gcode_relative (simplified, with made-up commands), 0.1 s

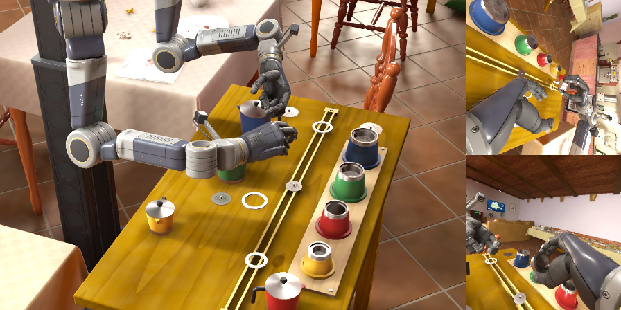R 514 -119 196, 18 74 -65, 71 35 60, 36, tips 16 19 124, 24 71 125, 6 69 125, -10 43 56, -22 42 51. L 430 12 215, -17 -99 0, -73 13 67, 47, tips 15 -15 124, 23 -78 126, 6 -78 125, -10 -40 66, -22 -39 59. Base. Camera 908 -1452 1159, -29 76 -59, 93 36 0

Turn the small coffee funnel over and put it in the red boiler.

T1 G91 G1 X16.9 Y-3.9 Z-7.0 A-5.3 B1.9 C-1.5 S21.2
T2 G91 G1 X-1.6 Y9.2 Z0.3 A5.5 B-1.0 C-0.3 S47.5
